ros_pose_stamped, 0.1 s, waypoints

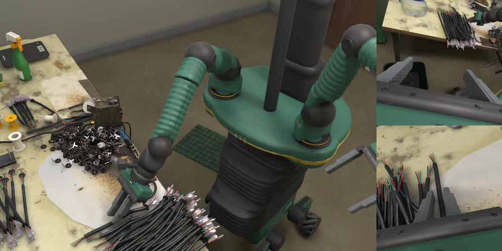R 725 -81 36, 64 -15 -75, -22 -97 0, 21. L 346 419 240, 57 -49 -66, -50 -85 20, 110. Base. Camera 1137 602 1061, -56 -51 -65, -68 73 1
right_pose: {position: {x: 0.7249, y: -0.0810, z: 0.0362}, orientation: {x: 0.931, y: -0.105, z: 0.348, w: 0.040}}
right_gripper: {position: 0.0212}
left_pose: {position: {x: 0.3462, y: 0.4191, z: 0.2404}, orientation: {x: 0.890, y: -0.200, z: 0.363, w: 0.192}}
left_gripper: {position: 0.1100}
base: {forward: 0.0000, left: 0.0000, turn_left: 0.000}

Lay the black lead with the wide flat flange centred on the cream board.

right_pose: {position: {x: 0.7286, y: -0.0817, z: 0.0236}, orientation: {x: 0.931, y: -0.109, z: 0.346, w: 0.039}}
left_pose: {position: {x: 0.3465, y: 0.4190, z: 0.2403}, orientation: {x: 0.889, y: -0.200, z: 0.363, w: 0.192}}
base: {forward: 0.0002, left: -0.0001, turn_left: 0.000}
